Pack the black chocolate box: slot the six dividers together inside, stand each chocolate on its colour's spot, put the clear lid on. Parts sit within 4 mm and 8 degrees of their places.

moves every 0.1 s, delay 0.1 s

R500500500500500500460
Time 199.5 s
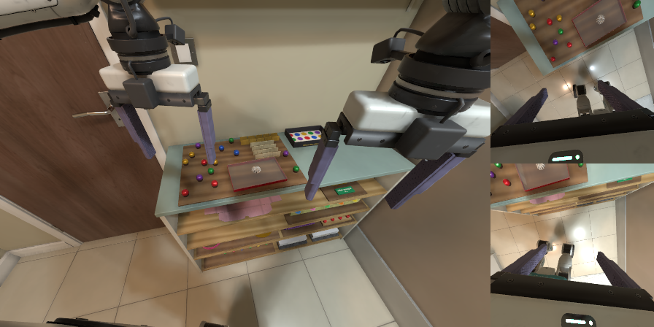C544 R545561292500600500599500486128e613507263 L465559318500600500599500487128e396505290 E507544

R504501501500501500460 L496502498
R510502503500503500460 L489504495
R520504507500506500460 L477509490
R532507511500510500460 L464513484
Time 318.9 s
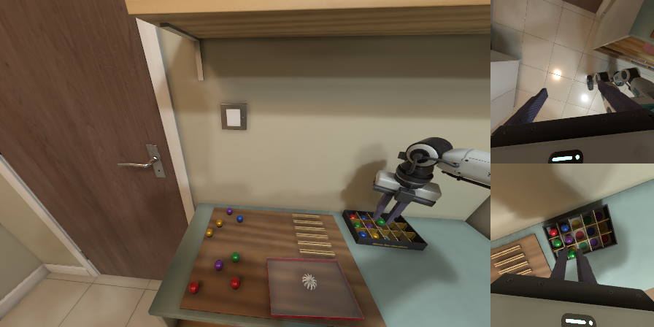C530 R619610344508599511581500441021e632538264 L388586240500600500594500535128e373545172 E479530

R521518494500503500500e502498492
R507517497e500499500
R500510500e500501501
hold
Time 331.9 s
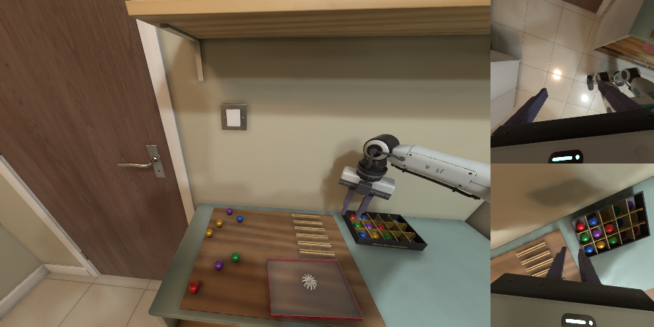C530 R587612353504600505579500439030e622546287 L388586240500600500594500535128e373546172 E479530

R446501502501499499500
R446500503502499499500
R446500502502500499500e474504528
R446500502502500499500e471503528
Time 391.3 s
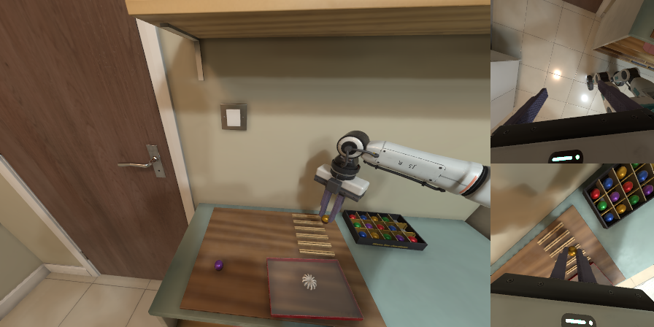C530 R575609348499600500561500421021e621545288 L388586240500600500594500535128e373546172 E479530

R553500501
R554500501
R554500501
R553500501
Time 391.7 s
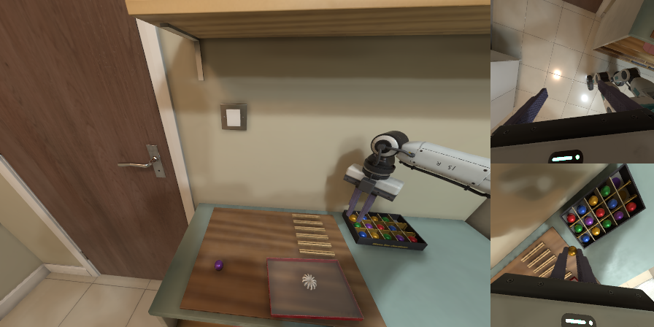C530 R599609348499600500561500421021e627542278 L388586240500600500594500535128e373545172 E479530

R553500501
R553500502
R553500501
R553500501
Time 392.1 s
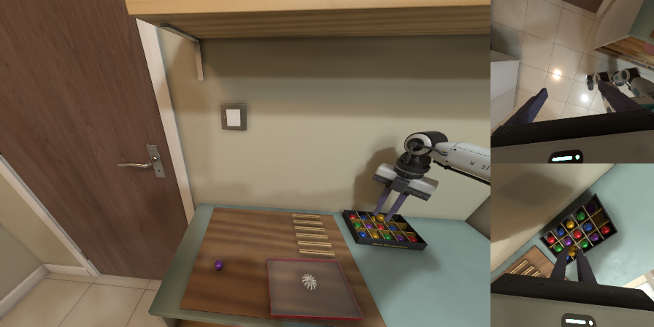C530 R622609348499600500561500421021e629541274 L388586240500600500594500535128e373545172 E479530

R552501501
R548508501
R540515501
R523519501
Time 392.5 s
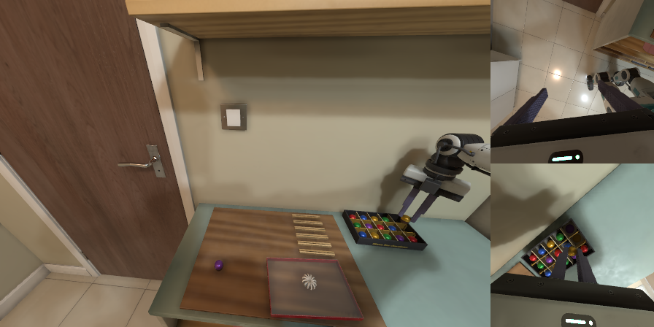C530 R643612348499600500561501421021e629542275 L388586240500600500594500535128e373546172 E479530

R507518501
R500511500
hold
hold
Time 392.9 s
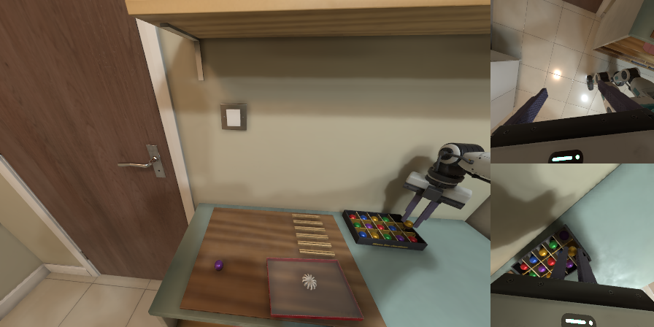C530 R645617348500600500561500421021e628542276 L388586240500600500594500535128e373545172 E479530

hold
R500505501
R499511501
R499514500
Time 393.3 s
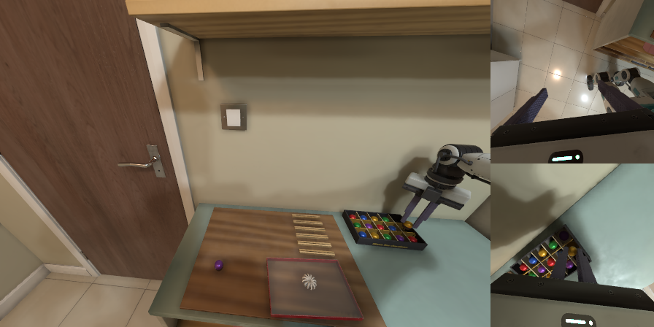C530 R645619349500600500561500421021e628542276 L388586240500600500594500535128e373545172 E479530

R500512500
R500507500
hold
hold
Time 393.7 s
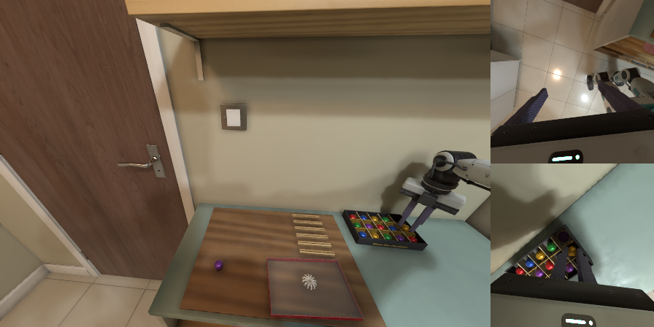C530 R645623348500600500561500421021e628543276 L388586240500600500594500535128e373545172 E479530

hold
R500500500500500500509
hold
hold
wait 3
